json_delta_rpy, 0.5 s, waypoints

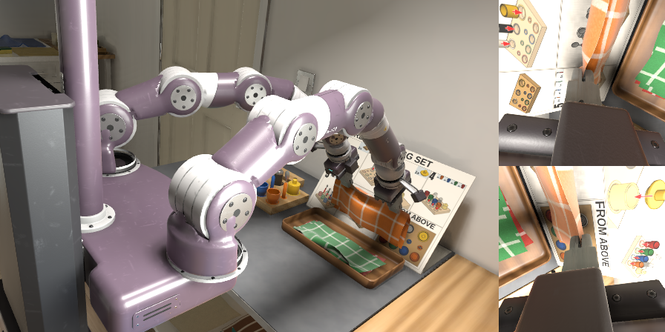R 718 -170 952, 56 1 -83, 83 1 56, 2. L 716 -4 955, 56 1 -83, -83 0 -56, 2. Base. Camera -264 -609 1474, 62 66 -42, 76 -64 11

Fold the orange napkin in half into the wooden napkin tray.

{"right": {"position": {"x": -0.5, "y": -1.3, "z": -22.1}, "rotation": {"roll": -0.1, "pitch": -0.4, "yaw": 0.0}, "grip": 0.04}, "left": {"position": {"x": 0.4, "y": 0.1, "z": -22.5}, "rotation": {"roll": -0.1, "pitch": -0.3, "yaw": 0.0}, "grip": 0.00}}
